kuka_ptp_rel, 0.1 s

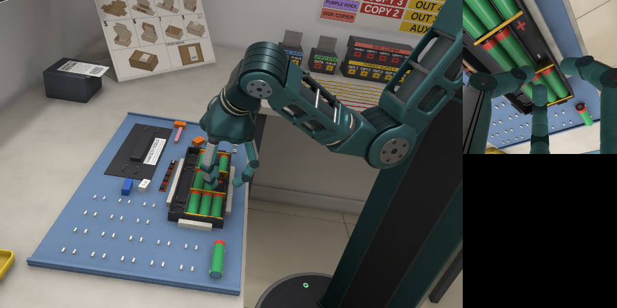R joints 27 12 110 -36 -105 -119, 388 -219 882, 7 4 -100, 21 98 5, 28, tips 0 -16 153, 30 17 153, -14 8 152. Torso joints 699. Base. Camera 769 194 1296, -59 -60 -54, -77 62 14

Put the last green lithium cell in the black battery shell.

PTP_REL {A1 -4.18, A2 1.25, A3 -2.33, A4 -2.32, A5 -1.53, A6 3.33}
GRIP(27.8)
